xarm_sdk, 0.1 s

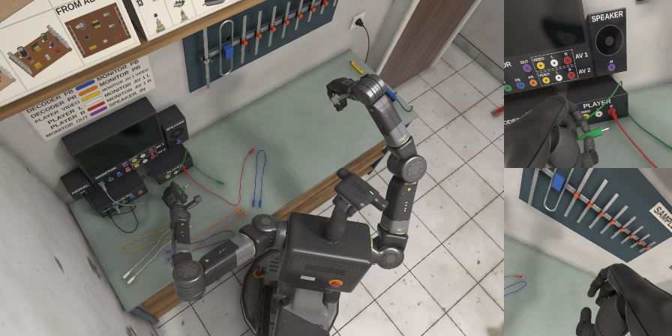R 500 58 527, 0 0 -100, 87 50 0, 8, tips 18 31 106, 18 64 108, 7 43 74, -10 40 66, -22 39 60. L 257 588 90, 54 -11 -84, -57 -77 -27, 1, tips 18 -35 106, 19 -56 108, 7 -45 63, -10 -43 57, -22 -42 51. Base. Camera -344 288 1604, 45 1 -89, 15 -99 6
right.set_servo_cartesian([499.7, 58.3, 527.4, 180.0, 0.1, 119.9])
right.set_gripper_position(71)
right.move_thumb(17.5, 30.6, 106.2)
right.move_index(18.0, 63.8, 108.0)
right.move_middle(6.6, 43.3, 74.3)
right.move_ring(-9.9, 40.1, 66.4)
right.move_little(-21.6, 39.0, 59.9)
left.set_servo_cartesian([256.7, 588.2, 89.6, -162.4, -28.8, -45.3])
left.set_gripper_position(7)
left.move_thumb(17.9, -34.8, 105.8)
left.move_index(18.5, -56.5, 107.8)
left.move_middle(6.8, -44.7, 63.4)
left.move_ring(-9.9, -43.2, 56.6)
left.move_little(-21.7, -41.5, 51.3)
base.move(0.0, 0.0, 0.0)

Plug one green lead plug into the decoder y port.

right.set_servo_cartesian([499.8, 58.4, 527.4, 180.0, 0.1, 119.9])
right.set_gripper_position(74)
right.move_thumb(17.6, 30.9, 105.9)
right.move_index(18.1, 63.9, 108.1)
right.move_middle(6.6, 43.3, 74.5)
right.move_ring(-9.9, 40.2, 66.5)
right.move_little(-21.3, 39.1, 59.5)
left.set_servo_cartesian([235.7, 642.7, 86.0, -160.2, -28.0, -29.3])
left.set_gripper_position(0)
left.move_thumb(19.0, -41.2, 102.8)
left.move_index(20.0, -49.9, 103.7)
left.move_middle(6.8, -44.7, 62.4)
left.move_ring(-9.9, -43.2, 55.4)
left.move_little(-21.1, -41.1, 51.7)
